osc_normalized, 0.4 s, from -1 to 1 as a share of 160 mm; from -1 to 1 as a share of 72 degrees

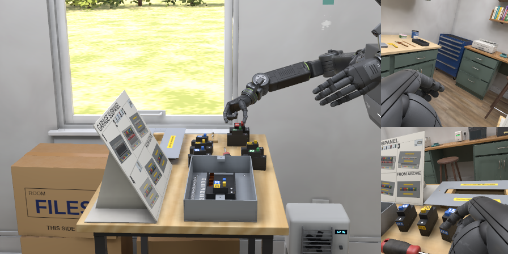R 521 -311 113, 1 77 -64, 100 0 1, 33, tips 13 8 105, 13 70 105, 6 36 62, -8 34 55, -18 33 50. L 350 416 379, 69 -42 -59, -55 -83 -6, 81, tips 13 10 103, 18 -89 104, 3 -89 105, -11 -90 102, -24 -88 86. Base. Camera 585 1540 619, 5 -96 -27, -100 -5 -1

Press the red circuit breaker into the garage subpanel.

[-0.066, -0.578, -0.019, -0.006, 0.006, -0.001, 0.19, 0.000, 0.000, 0.000, 0.000, 0.000, 0.000, 0.000, 0.000, 0.000, 0.000, 0.000, 0.000, 0.000, 0.000, 0.000, 0.000, 0.000, 0.000, 0.000, 0.000, 0.000, -1.00, 0.000, 0.000, 0.000, 0.000, 0.000, 0.000, 0.000, 0.000, 0.000, 0.000, 0.000, 0.000, 0.000, 0.000, 0.000, 0.000, 0.000, 0.000]
